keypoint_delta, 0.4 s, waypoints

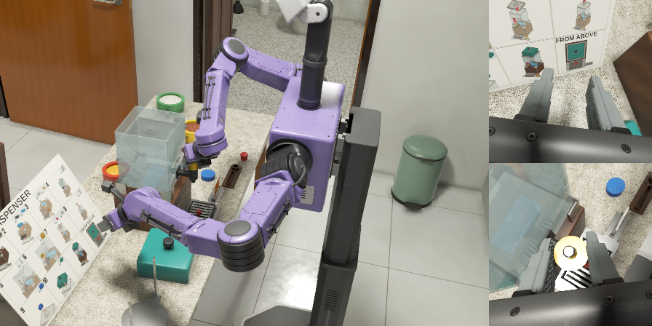R -105 972 1387, -28 76 59, 90 0 43, 37. L -323 1048 1182, -55 71 44, 62 0 78, 40. Base. Camera 1206, 3 57 82, 100 -5 0

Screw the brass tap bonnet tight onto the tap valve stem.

R525497523452506414447506490 L500500500 B500500500
